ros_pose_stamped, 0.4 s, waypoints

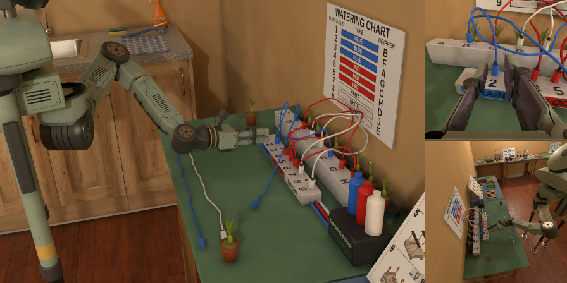R 784 -16 76, 99 -9 -14, -8 -100 5, 24. Base. Camera 133 -1215 720, 34 83 -44, 91 -41 -6
pose: {position: {x: 0.7842, y: -0.0156, z: 0.0762}, orientation: {x: 0.754, y: -0.015, z: 0.655, w: 0.046}}
gripper: {position: 0.0242}
base: {forward: 0.0000, left: 0.0000, turn_left: 0.000}

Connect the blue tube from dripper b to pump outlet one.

pose: {position: {x: 0.7545, y: -0.0775, z: 0.0963}, orientation: {x: 0.846, y: 0.134, z: 0.513, w: 0.056}}
